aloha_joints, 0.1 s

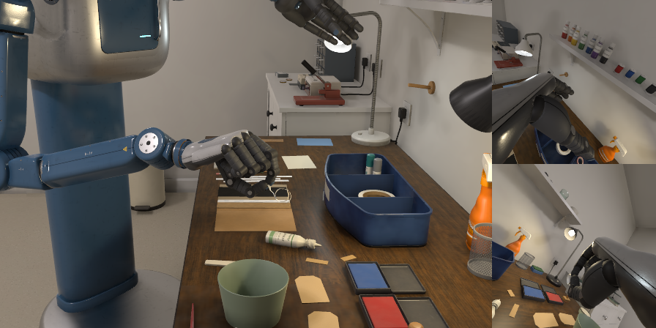R joints -4 13 -26 115 -26 -21 34, 693 -28 193, 75 24 -62, 58 20 79, 0, tips 22 58 155, 26 74 157, 9 64 89, -15 61 79, -31 60 72. L joints 129 48 -133 143 60 -112 -149, 597 370 489, 79 17 -59, 26 -96 6, 136, tips 21 15 175, 30 -148 177, 6 -149 178, -18 -150 173, -40 -147 146. Torso joints 466. Camera 1355 -804 595, -65 69 -33, 73 69 0
[2.252, 0.840, -2.314, 2.498, 1.055, -1.949, -2.597, 1.00, 0.021, 0.015, 0.175, 0.030, -0.148, 0.177, 0.006, -0.149, 0.178, -0.018, -0.150, 0.173, -0.040, -0.147, 0.146, -0.070, 0.220, -0.457, 2.016, -0.459, -0.361, 0.587, 0.00, 0.022, 0.058, 0.155, 0.026, 0.074, 0.157, 0.009, 0.064, 0.089, -0.015, 0.061, 0.079, -0.031, 0.060, 0.072, 0.466]

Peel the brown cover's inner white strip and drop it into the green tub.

[2.250, 0.839, -2.314, 2.498, 1.054, -1.949, -2.595, 1.00, 0.021, 0.015, 0.175, 0.030, -0.148, 0.177, 0.006, -0.149, 0.178, -0.018, -0.150, 0.173, -0.040, -0.147, 0.146, -0.092, 0.172, -0.348, 1.968, -0.517, -0.285, 0.615, 0.00, 0.027, 0.074, 0.146, 0.030, 0.058, 0.147, 0.009, 0.064, 0.089, -0.014, 0.061, 0.080, -0.030, 0.059, 0.072, 0.467]
